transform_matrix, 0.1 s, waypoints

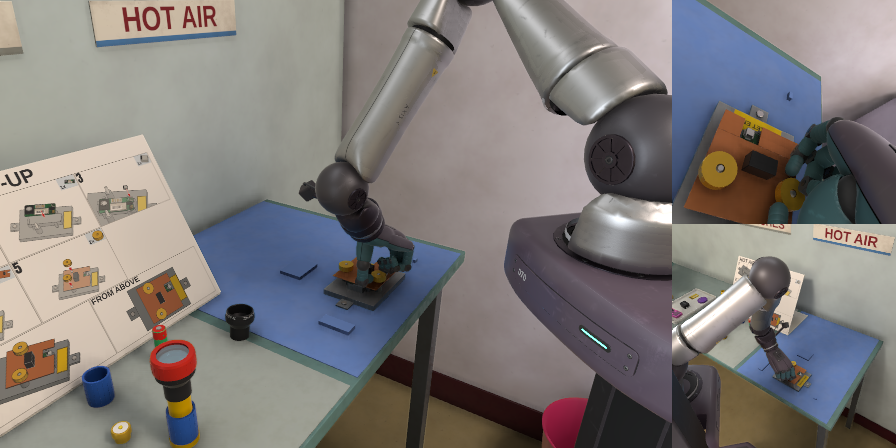R 216 -333 809, 0 0 -100, -86 -52 0, 15, tips 18 26 106, 17 68 108, 6 44 74, -10 40 66, -21 39 60. Base. Camera 489 396 1273, -23 -88 -42, -97 25 2
matrix: 0.515 -0.857 0.000 0.216 -0.857 -0.515 0.002 -0.333 -0.002 -0.002 -1.000 0.809; gripper: 0.015; thumb: 0.018 0.026 0.106; index: 0.017 0.068 0.108; middle: 0.006 0.044 0.074; ring: -0.010 0.040 0.066; little: -0.021 0.039 0.060
base: 0.000 0.000 0.000

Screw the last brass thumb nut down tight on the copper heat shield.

matrix: 0.814 -0.581 0.001 0.215 -0.581 -0.814 0.002 -0.328 0.000 -0.002 -1.000 0.809
base: 0.000 0.000 -0.001
